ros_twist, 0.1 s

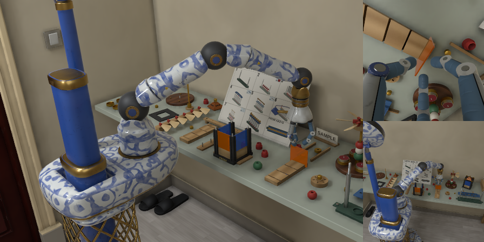R 543 -355 109, -1 1 -100, 100 0 -1, 28, tips 0 -22 146, 19 11 146, -19 11 147. Base. Camera -661 -1226 891, 55 72 -42, 77 -63 -8

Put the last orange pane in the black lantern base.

twist: {linear: {x: 0.000, y: 0.000, z: 0.000}, angular: {x: 0.00, y: 0.00, z: 0.00}}
gripper: {position: 0.027}
thumb: {thumb_x: 0.000, thumb_y: 0.000, thumb_z: 0.000}
index: {index_x: 0.000, index_y: 0.000, index_z: 0.000}
middle: {middle_x: 0.000, middle_y: 0.000, middle_z: 0.000}
cmd_vel: {linear: {x: 0.000, y: 0.000}, angular: {z: 0.00}}
